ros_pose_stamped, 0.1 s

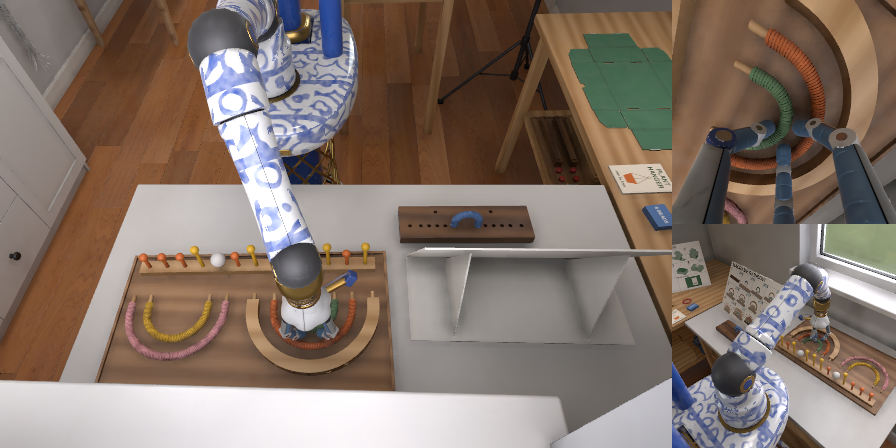R 597 131 29, -3 0 -100, 100 3 -3, 25, tips 0 -20 147, 17 10 146, -18 10 146. Base. Camera 939 229 836, -59 -6 -81, -4 100 -4
pose: {position: {x: 0.5967, y: 0.1311, z: 0.0292}, orientation: {x: -0.695, y: -0.719, z: 0.013, w: 0.011}}
gripper: {position: 0.0247}
thumb: {thumb_x: 0.0000, thumb_y: -0.0205, thumb_z: 0.1468}
index: {index_x: 0.0174, index_y: 0.0098, index_z: 0.1464}
middle: {middle_x: -0.0179, middle_y: 0.0100, middle_z: 0.1464}
base: {forward: 0.0000, left: 0.0000, turn_left: 0.000}

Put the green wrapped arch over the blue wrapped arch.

pose: {position: {x: 0.5962, y: 0.1311, z: 0.0239}, orientation: {x: -0.695, y: -0.719, z: 0.012, w: 0.011}}
gripper: {position: 0.0249}
thumb: {thumb_x: 0.0000, thumb_y: -0.0210, thumb_z: 0.1461}
index: {index_x: 0.0170, index_y: 0.0095, index_z: 0.1463}
middle: {middle_x: -0.0181, middle_y: 0.0100, middle_z: 0.1463}
base: {forward: 0.0001, left: -0.0001, turn_left: 0.000}
